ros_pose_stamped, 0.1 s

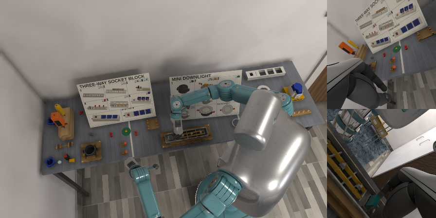R 458 34 47, 14 20 -97, -78 63 2, 13, tips 15 26 124, 15 64 126, 7 45 63. L 478 349 154, 0 0 -100, -99 17 0, 0, tips 15 -36 124, 16 -58 126, 7 -43 74. Base. Camera 56 536 1498, 34 -36 -87, -77 -63 -4
right_pose: {position: {x: 0.4576, y: 0.0338, z: 0.0475}, orientation: {x: -0.425, y: 0.897, z: 0.063, w: 0.106}}
right_gripper: {position: 0.0132}
right_thumb: {thumb_x: 0.0151, thumb_y: 0.0262, thumb_z: 0.1244}
right_index: {index_x: 0.0150, index_y: 0.0638, index_z: 0.1256}
right_middle: {middle_x: 0.0065, middle_y: 0.0449, middle_z: 0.0629}
left_pose: {position: {x: 0.4776, y: 0.3493, z: 0.1536}, orientation: {x: -0.644, y: 0.765, z: 0.001, w: 0.000}}
left_gripper: {position: 0.0000}
left_thumb: {thumb_x: 0.0149, thumb_y: -0.0360, thumb_z: 0.1244}
left_index: {index_x: 0.0157, index_y: -0.0580, index_z: 0.1260}
left_middle: {middle_x: 0.0066, middle_y: -0.0435, middle_z: 0.0741}
base: {forward: 0.0000, left: 0.0000, turn_left: 0.000}

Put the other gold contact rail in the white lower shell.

right_pose: {position: {x: 0.4570, y: 0.0332, z: 0.0452}, orientation: {x: -0.425, y: 0.897, z: 0.063, w: 0.106}}
right_gripper: {position: 0.0000}
right_thumb: {thumb_x: 0.0167, thumb_y: 0.0401, thumb_z: 0.1212}
right_index: {index_x: 0.0174, index_y: 0.0508, index_z: 0.1221}
right_middle: {middle_x: 0.0065, middle_y: 0.0450, middle_z: 0.0629}
left_thumb: {thumb_x: 0.0148, thumb_y: -0.0361, thumb_z: 0.1244}
left_index: {index_x: 0.0156, index_y: -0.0580, index_z: 0.1260}
left_middle: {middle_x: 0.0066, middle_y: -0.0428, middle_z: 0.0736}
base: {forward: 0.0001, left: 0.0000, turn_left: 0.000}
